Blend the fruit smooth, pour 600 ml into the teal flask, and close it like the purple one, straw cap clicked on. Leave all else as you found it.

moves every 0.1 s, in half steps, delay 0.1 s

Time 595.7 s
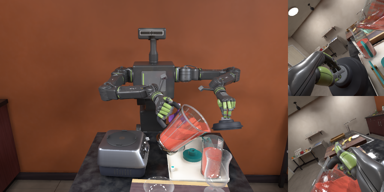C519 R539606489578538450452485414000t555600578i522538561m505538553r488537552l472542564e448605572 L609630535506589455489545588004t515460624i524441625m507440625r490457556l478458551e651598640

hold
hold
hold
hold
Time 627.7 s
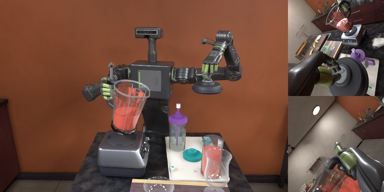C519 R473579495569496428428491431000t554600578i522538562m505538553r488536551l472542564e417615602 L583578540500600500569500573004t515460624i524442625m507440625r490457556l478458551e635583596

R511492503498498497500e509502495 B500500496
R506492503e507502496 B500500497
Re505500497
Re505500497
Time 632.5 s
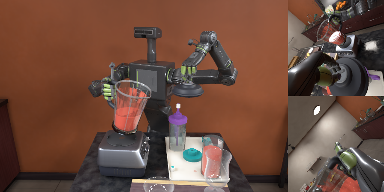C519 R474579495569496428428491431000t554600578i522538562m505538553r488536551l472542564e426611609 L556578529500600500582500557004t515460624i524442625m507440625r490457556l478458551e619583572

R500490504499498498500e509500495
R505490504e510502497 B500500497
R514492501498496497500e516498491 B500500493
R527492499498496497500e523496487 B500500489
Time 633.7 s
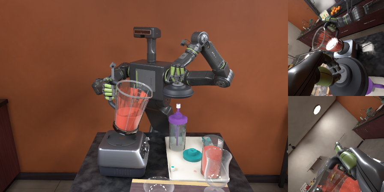C519 R475579494570496429429491431000t554600578i522538562m505538553r488536551l472542564e431608612 L543578526500600500588500548004t515460624i524442625m507440625r490457556l478458551e610583562

R511490503e515498494
Re510500497
Re509498495
Re509498495
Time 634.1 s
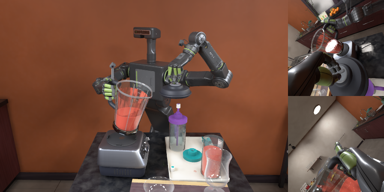C519 R475579494570496429429491431000t554600578i522538562m505538553r488536551l472542564e432607613 L540578525500600500589500546004t515460624i524442625m507440625r490457556l478458551e608583560

R499492507e507498496
Re507498496
Re507498496
Re509498495
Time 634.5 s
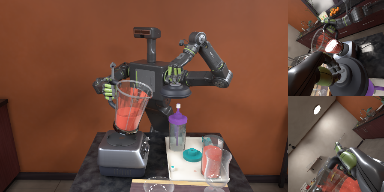C519 R475579494570496429429491431000t554600578i522538562m505538553r488536551l472542564e432607613 L540578525500600500589500546004t515460624i524442625m507440625r490457556l478458551e608583561

Re509498495
Re509498495
R499490507502500503500
hold
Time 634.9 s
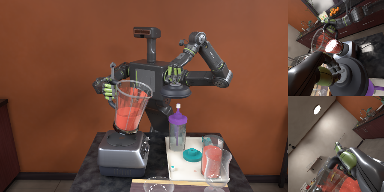C519 R475579494570496429429491431000t554600578i522538562m505538553r488536551l472542564e432607613 L540578525500600500589500546004t515460624i524442625m507440625r490457556l478458551e608583561

hold
R498494508496500497500
R494498510495502496500
R487506514493502492500e505534504
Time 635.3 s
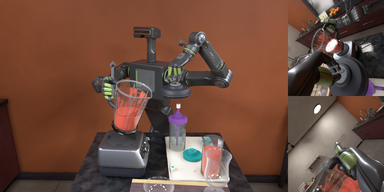C519 R474579495570498428429490431000t554600578i522538562m505538553r488536551l472542564e431606613 L540578525500600500589500546004t515460624i524442625m507440625r490457556l478458551e608583561

R481514520491502489500e500546512
R474522524490504487500e499554514
R472524525489504485500e501558518
R476524523489504485500e504552516
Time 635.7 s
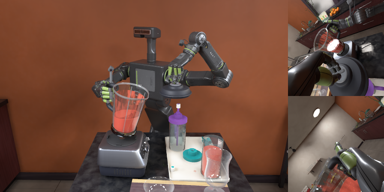C519 R470584497568491427426491433000t554600578i522538562m505538553r488536551l472541564e430615616 L540578525500600500589500546004t515460624i524442625m507440625r490457556l478458551e608583561

R483520519491502489500e508544514
R487516514492502490500e512536509
R492516511493500492500e513530507
R497514511494500494500e515528506
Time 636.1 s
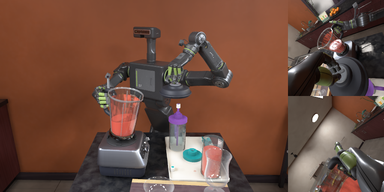C519 R466590500565483426424493435000t554600578i522538562m505538553r488536551l472541563e429624619 L540578525500600500589500546004t515460624i524442625m507440625r490457556l478458551e608583561

R494512510493500492500e515526506
R492512511493500492500e516528507
R491516512495500491500e520534507
R491518512494500490500e524540510
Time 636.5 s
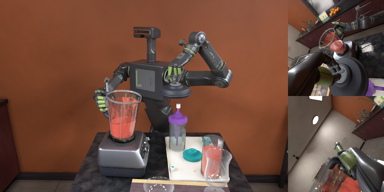C519 R464594502565479427424493435000t554600578i522538562m505538553r488536551l472541564e429629621 L540578525500600500589500546004t515460624i524442625m507440625r490457556l478458551e608583561

R492518511493500492500e526540510
R496516509494500494500e525534509
R498514505t502499501l500500498e524526505
R502510503t505498501e518518504
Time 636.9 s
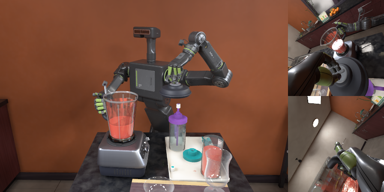C519 R461597504563472428424494436000t554600578i522538561m505538553r488536551l472541564e432636623 L540578525500600500589500546004t515460624i524442625m507440625r490457556l478458551e608583561

Rt507497502r500502498e514512504
R505508504t508497502e512510500
Rt505498501e510510501
R505508504500500500500t502499500
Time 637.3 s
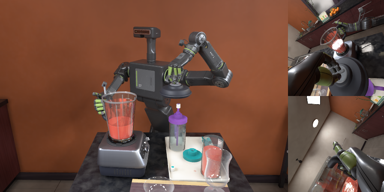C519 R461597504563472428424495436000t562597580i522538561m505538554r488536551l472541563e433637624 L540578525500600500589500546004t515460624i524442625m507440625r490457556l478458551e608583561

hold
hold
hold
hold
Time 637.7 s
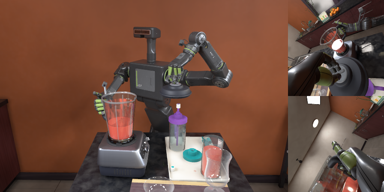C519 R461597504563471428424495436000t564596580i522538562m505538554r488536551l472541563e433637624 L540578525500600500589500546004t515460624i524442625m507440625r490457556l478458551e608583561

R502490503502500503500
hold
hold
hold
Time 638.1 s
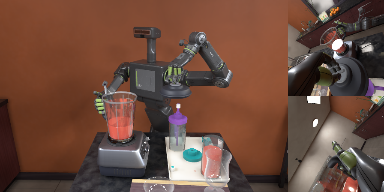C519 R461596504563472427424495436000t564596580i522538562m505538554r488536551l472541563e432636623 L541578525500600500589500546004t515460624i524442625m507440625r490457556l478458551e608583561

hold
hold
hold
R502490503502500503500 L500496504
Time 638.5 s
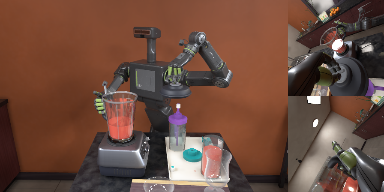C519 R461596504563472427424495436000t564596580i522538561m505538554r488536551l472541563e432636624 L540578525500600500589500546004t515460624i524442625m507440625r490457556l478458551e608583561

hold
hold
hold
hold
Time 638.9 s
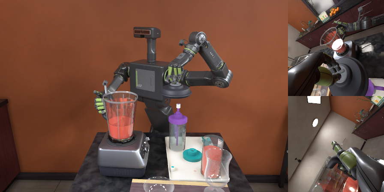C519 R461596504563474427424494436000t564596580i522538561m505538553r488536551l472541563e432635623 L541578525500600500589500546004t515460624i524442625m507440625r490457556l478458551e608583561

R497512506495500496500i500501497m500502498r500501499 L491490500500498500500
R498522508494498494500i500503510m500501513r500502511l500501505 L478484494500496500500
R503518505498498497500i500517531m500512538r500510536l499512519e516514500 L463476486500494500500
R503514501501500497500i500535539m499540554r499536551l497522524e508504498 L451468477500490500500
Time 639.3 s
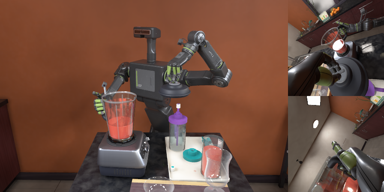C519 R461597505563470428424494436000t564596580i522538564m506537556r488536553l472541565e434638624 L538577525500600500588500547004t515460624i524442625m507440625r490457556l478458551e606582559

Ri501537530m499543541r499539540l497525520e510504497 L434458468498488501500
Ri501523511m500531516r499529515 L425450464498486501500
Ri501511503m500514504r499512504 L421448466500484500500
Ri500506501m500506502r499506501e508502498 L420450467500484500500
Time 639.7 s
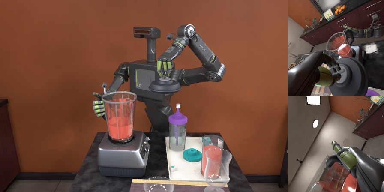C519 R460598505563471428424495436000t565596580i523575604m505578609r487572604l469566591e433638624 L525569518500600500584500555004t515460624i524442625m507440625r490457556l478458551e594572554

Ri500504501 L417456466498484501500
Rm500502500 L416464464498484501500
L415474463497484499500
L412480462497484499500e406462504
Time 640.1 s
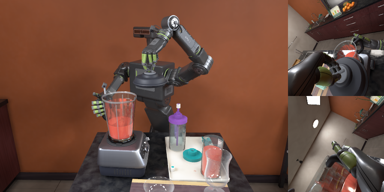C519 R460598505563470428424495436000t565596580i523580605m505584611r487578605l469568591e433638624 L507560509500600501576499565004t515460624i524442625m507440625r490457556l478458551e575561550

L411486460498482501500e400466510
Rt499500501 L411488460498482501500e393474514
R501506502 L421490466498486501500e393482518
R496508505 L436492472498488501500e400484526
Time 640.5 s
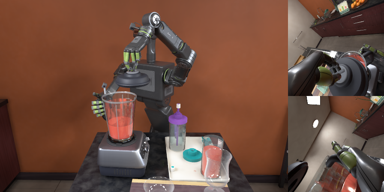C519 R460598505563471428424495436000t565596580i523580605m505584611r487578605l469568591e433637624 L487557500501600501567499574004t515460624i524442625m507440625r490457556l478458551e553554552

R486510512 L456494479498490501500
R475510521 L473494492
R463512532t500500499e485524527 L487496501498498501500
R454516541e482530538
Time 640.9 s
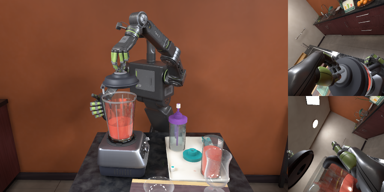C519 R458600506563470428424495435000t564596580i523580605m505584611r487578605l469568591e431639626 L477556494500600501562499578004t515460624i524442625m507440625r490457556l478458551e536551557

R449520552e475530546
R447520557e472530552
R449522556
R452518550
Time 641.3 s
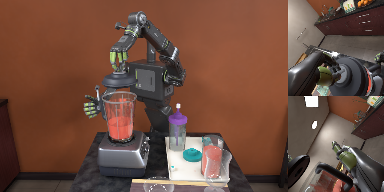C519 R447605516563470428424496436000t564596580i523580605m505584611r487578605l469568591e425646637 L476556494500600500562500579004t515460624i524442625m507440625r490457556l478458551e535551557

R466514537
R480508525
R491502512
hold
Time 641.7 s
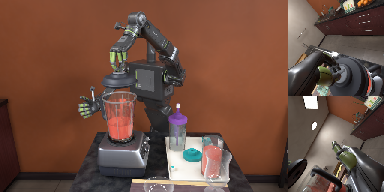C519 R439608524563470428424496435000t564596579i523580605m505584611r487578605l469568591e420649645 L476556494500600500562500578004t515460624i524442625m507440625r490457556l478458551e535551557

hold
hold
hold
hold
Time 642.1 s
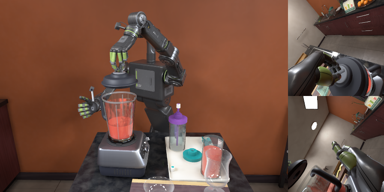C519 R439609525563470428424496435000t564596579i523580605m505584611r487578605l469568591e420649645 L476556494500600500562500578004t515460624i524442625m507440625r490457556l478458551e535551557

R499498503
R499502503 L501500506
hold
L501500506
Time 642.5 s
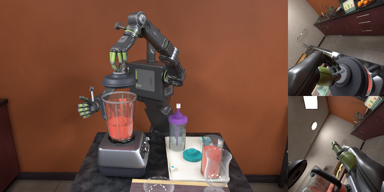C519 R439609525563470428424496435000t564596579i523580605m505584611r487578605l469568591e420649645 L476556494500600500562500578004t515460624i524442625m507440625r490457556l478458551e535551557

hold
hold
L501506506
L501514506
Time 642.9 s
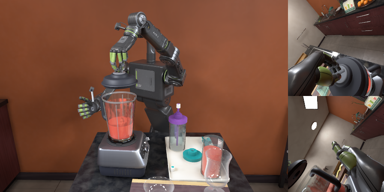C519 R439609525563470428424496435000t564596579i523580605m505584611r487578605l469568591e420649645 L476556494500600500562500579004t515460624i524442625m507440625r490457556l478458551e536551557

L501526506
L500536509
L500540509501500502500
L499536507
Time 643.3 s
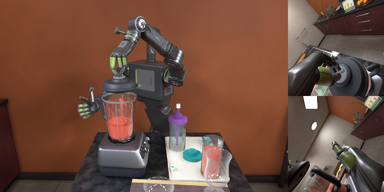C519 R439609525563470428424496435000t564596579i523580605m505584611r487578605l469568591e420649645 L476562495500600500562500579004t515460624i524442625m507440625r490457556l478458551e542555553

L499528507
L498522505
L496514505
L496508505
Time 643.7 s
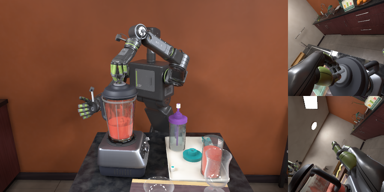C519 R439609524563470428424496435000t564596579i523580605m505584611r487578605l469568591e420649645 L475570495499600500562500579004t515460624i524442625m507440625r490457556l478458551e548559549

L497504504
L499502503
hold
L500500504
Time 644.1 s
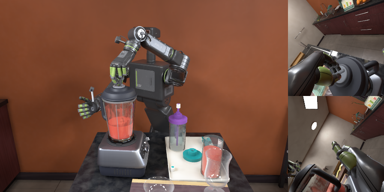C519 R439609524563470428424496435000t564596579i523580605m505584611r487578605l469568591e420649645 L475572495499600500562500578004t515460624i524442625m507440625r490457556l478458551e548560549

R499498503
Lt501485494m499506497
hold
hold
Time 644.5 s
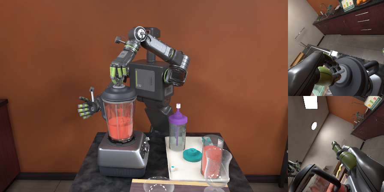C519 R439609524563470428424496435000t564596579i523580605m505584611r487578605l469568591e420649645 L475572495499600500562500579004t515460624i524442625m506440625r490457556l478458551e548560549

Lt501492498i499505499m500503499
Lt501500500i501500500m501500500
Lt500502500i500498500m500498500
Lt500504500i500495500m500496500
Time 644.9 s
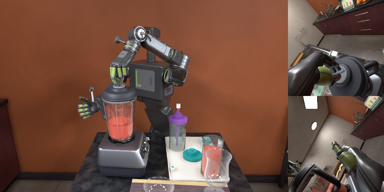C519 R439609525563470428424496435000t564596579i523580605m505584611r487578605l469568591e420649645 L475571495499600500562500579005t515460624i524441626m506439625r490457556l478458551e548560549

Lt501508499i500491500m500490500r500501502l500501501
Lt501526500i501479500m500481501r500500504l501503503
Lt501541499i501467499m500476501r500501504l500501503
Lt500551496i500457496m500469501r500503504l501502504
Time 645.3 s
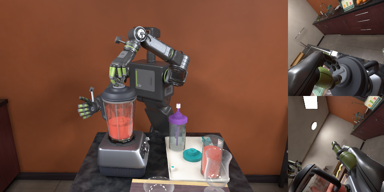C519 R439609524563470428424496435000t564596579i523580605m505584611r487578605l469568591e421649645 L475572495499600500562500578025t516470624i524431626m506428625r490458558l478459552e548560549

Lt500528498i498475498m500477500r500503504l501501505
Lt499510499i498493500m500483499
Li500501501m500493499r500500502l500500503
Lr500500502
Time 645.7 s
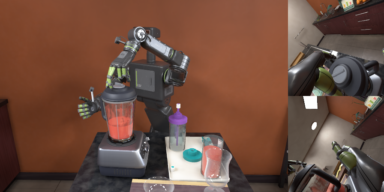C519 R439609524563470428424496435000t564596579i523580605m505584611r487578605l469568591e421649645 L475572495499600501562500579096t516514622i523393624m506397626r490461563l479461558e548560548

L498502505500502500500
L497510504499506498500r500499502
L497518504499508498500i500499500
L496526505499508498500
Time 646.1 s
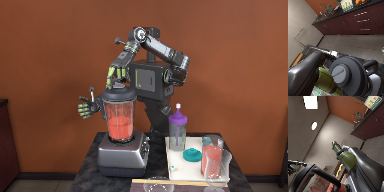C519 R439609525563470428424496435000t564596579i523580605m505584611r487578605l469568591e420649645 L475573495500600500564500577096t515512623i524395625m506394626r490460565l479461559e548561548

L497530504
L499530503
L500534504e510512494
L499540503
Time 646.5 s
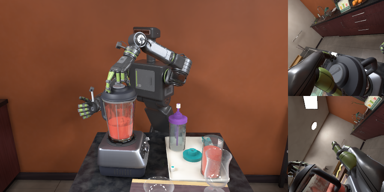C519 R439609525563470428424495435000t564596579i523580605m505584611r487578605l469568591e420649645 L474578495500600499566501575096t515512623i524394624m506393625r490460566l479461559e551564546

L499542498
L498546497t502500500m501503501
Lm502504502
L501546497
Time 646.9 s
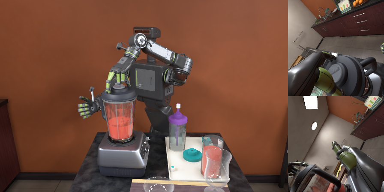C519 R439609525563470428424495435000t564596579i523580605m505584611r487578605l469568591e421649645 L474578496498600498566503575096t513513623i524394624m505391624r490460566l479461559e551564546

Lt504499501m502504503
L501546497t505499501m502505503
Lm503505503
L501548497t505499501m503506503
